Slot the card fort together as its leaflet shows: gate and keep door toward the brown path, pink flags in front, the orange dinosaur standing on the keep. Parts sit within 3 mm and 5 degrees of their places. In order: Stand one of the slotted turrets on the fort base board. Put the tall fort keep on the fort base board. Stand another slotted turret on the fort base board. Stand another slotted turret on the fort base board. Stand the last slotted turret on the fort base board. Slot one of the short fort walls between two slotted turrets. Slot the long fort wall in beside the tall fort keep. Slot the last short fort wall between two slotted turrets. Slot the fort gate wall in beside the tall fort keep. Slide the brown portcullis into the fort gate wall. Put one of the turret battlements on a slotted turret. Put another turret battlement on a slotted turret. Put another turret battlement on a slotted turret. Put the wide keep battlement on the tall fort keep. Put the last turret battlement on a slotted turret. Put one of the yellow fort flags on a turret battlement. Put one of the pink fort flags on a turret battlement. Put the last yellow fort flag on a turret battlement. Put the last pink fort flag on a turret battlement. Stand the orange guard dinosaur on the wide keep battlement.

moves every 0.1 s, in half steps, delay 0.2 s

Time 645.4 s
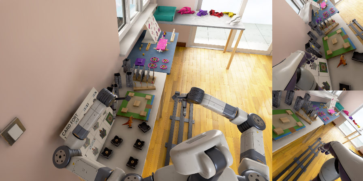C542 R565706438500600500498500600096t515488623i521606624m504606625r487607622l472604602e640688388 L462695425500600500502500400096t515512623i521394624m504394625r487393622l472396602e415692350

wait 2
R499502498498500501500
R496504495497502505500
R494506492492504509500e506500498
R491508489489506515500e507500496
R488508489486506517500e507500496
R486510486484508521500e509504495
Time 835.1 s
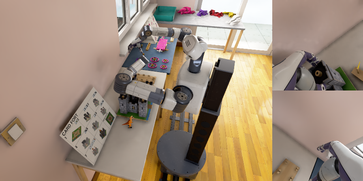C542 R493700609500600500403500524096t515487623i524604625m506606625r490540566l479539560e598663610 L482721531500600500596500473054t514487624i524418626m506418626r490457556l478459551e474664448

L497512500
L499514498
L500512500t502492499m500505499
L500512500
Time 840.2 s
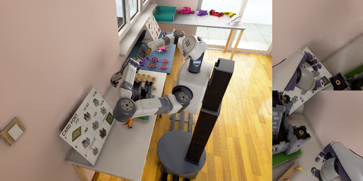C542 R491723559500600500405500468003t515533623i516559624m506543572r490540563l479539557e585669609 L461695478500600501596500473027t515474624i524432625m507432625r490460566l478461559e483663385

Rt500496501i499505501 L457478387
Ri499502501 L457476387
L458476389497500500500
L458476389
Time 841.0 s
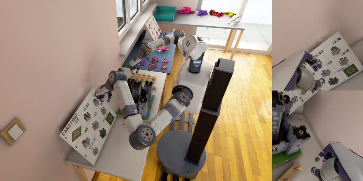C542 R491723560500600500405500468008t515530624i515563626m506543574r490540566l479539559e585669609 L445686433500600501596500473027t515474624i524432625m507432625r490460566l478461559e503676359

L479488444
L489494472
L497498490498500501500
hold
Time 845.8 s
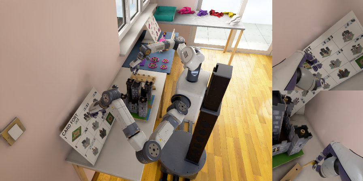C542 R491722559500600495406499466000t515540624i516552626m506545564r490542558l478541552e586681608 L439700418500600500596500473027t515474624i524432625m507432625r490460566l478461559e507695356

R492422475500508500500
R486434449502514499500
R477448420503524500500
R471464398504530502500e442432450
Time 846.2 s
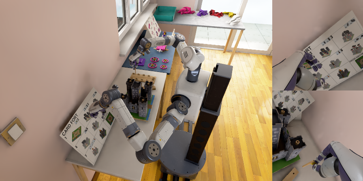C542 R489707555500600495404499471000t515540624i516552626m506545564r490542558l478541552e583673605 L439700418500600500596500473027t515474624i524432625m507432625r490460566l478461559e507695356

R468472388503532503500e436426437
R467476384503534503500e431426425
R467476384503534503500e427430415
R467478384503534503500e428434403
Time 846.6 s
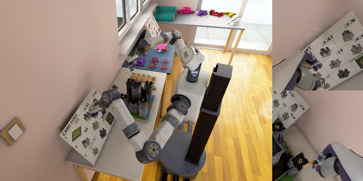C542 R483701534498600498400498491000t515540624i516552626m506545564r490542558l478541552e570659593 L439700418500600500596500473027t515474624i524432625m507432625r490460566l478461559e507695356

R467478387501534504500e433438394
R468478385501534504500e437446383
R467476384501534504500e441452375
R468486388501534504500e448466374
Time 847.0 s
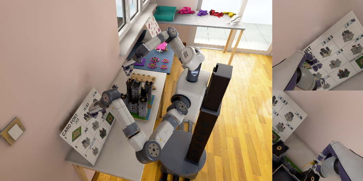C542 R477696512496600500401496514000t515540624i516552626m506545564r490542558l478541552e557647573 L439700418500600500596500473027t515474624i524432625m507432625r490460566l478461559e507695356

R470500394501532504500e452478378
R478518419500524503500e458498407
R487530454500512503500e464518457
R495532485e473526496
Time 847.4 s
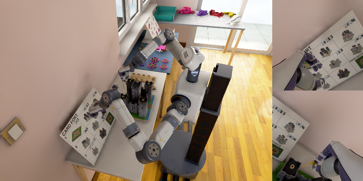C542 R471696491494600502406494534000t515540624i516552626m506545564r490542558l478541552e547642550 L439700418500600500596500473027t515474624i524432625m507432625r490460566l478461559e507695356

hold
hold
R500500500500500500500
hold
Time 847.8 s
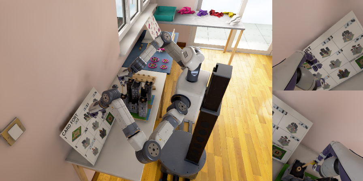C542 R471700490493600502407493536000t515540624i516552626m506545564r490542558l478541552e544646549 L439700418500600500596500473027t515474624i524432625m507432625r490460566l478461559e507695356

hold
hold
R499514498502502499500e487516500
R499528496504502499500e476530502
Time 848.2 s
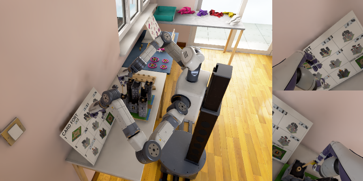C542 R471700490493600502407493536000t515540624i516552626m506545564r490542558l478541552e544646549 L439700418500600500596500473027t515474624i524432625m507432625r490460566l478461559e507695356

R497536497506502498500e472534501
R499532498e477528501
R500524500t502508498e483522501
R502516499503500500500e485520505
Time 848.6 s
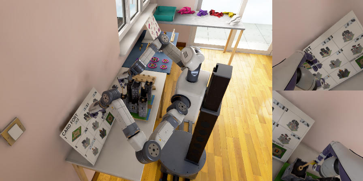C542 R470706489495600505407493537000t515540624i516552626m506545564r490542558l478541552e539651550 L439700418500600500596500473027t515474624i524432625m507432625r490460566l478461559e507695356

R500510500e487520506
R499508498e488520505
R500508500e490520506
R500506500e491520508
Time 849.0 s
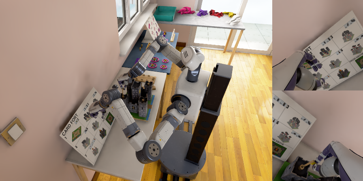C542 R470708489495600506407493537000t515540625i516552626m506545564r490542558l478541552e537655551 L439700418500600500596500473027t515474624i524432625m507432625r490460566l478461559e507695356

hold
hold
hold
R500500500
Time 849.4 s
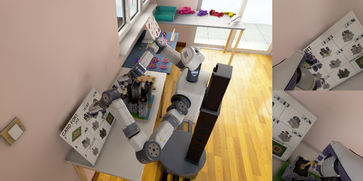C542 R470709489495600506407493537000t515540625i516552626m506545564r490542558l478541552e535658551 L439700418500600500596500473027t515474624i524432625m507432625r490460566l478461559e507695356

hold
R500502500
R500506500
R500510500
R500512500
R500512500t502506498i501494498e491518505
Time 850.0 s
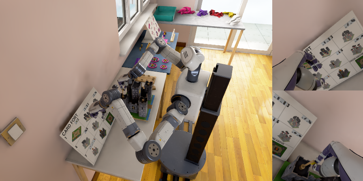C542 R470710489494600506407493537000t515540625i516552626m506545564r490542558l478541552e535658551 L439700418500600500596500473027t515474624i524432625m507432625r490460566l478461559e507695356

R500510500t500502499i500498499
Rt500499500i500501500
Rt500497500i500503500
Rt500495500i499505500
